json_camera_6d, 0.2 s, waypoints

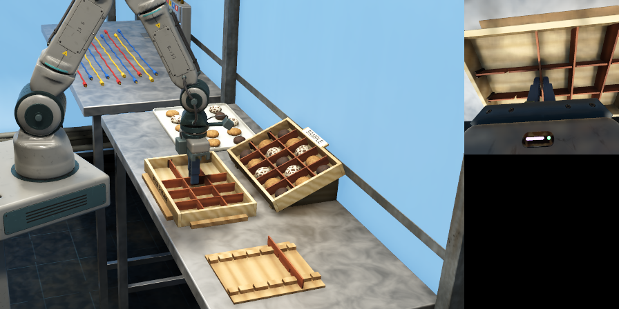R -99 60 1857, -4 91 41, 35 40 -85, 7. Base. Camera 1706, 4 -91 -41
{"arm": {"position": [-0.099, 0.060, 1.857], "rotation": [0.936, -0.113, 0.333, 0.350, 0.396, -0.849], "gripper": 0.007}, "base": [0.000, 0.000, 0.000]}

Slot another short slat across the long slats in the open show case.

{"arm": {"position": [-0.098, 0.060, 1.857], "rotation": [0.937, -0.113, 0.329, 0.346, 0.394, -0.851], "gripper": 0.016}, "base": [0.000, 0.000, -0.001]}
